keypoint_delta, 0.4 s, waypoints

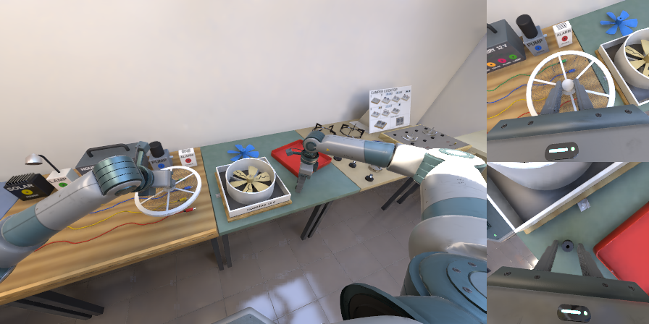R 273 607 528, 0 100 1, 35 -1 94, 50. L -284 454 407, -6 78 62, 100 0 9, 31. Camera 610, 0 65 76, 100 0 0

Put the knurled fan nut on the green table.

R498377489457497530488497513 L500500500490500499510500501
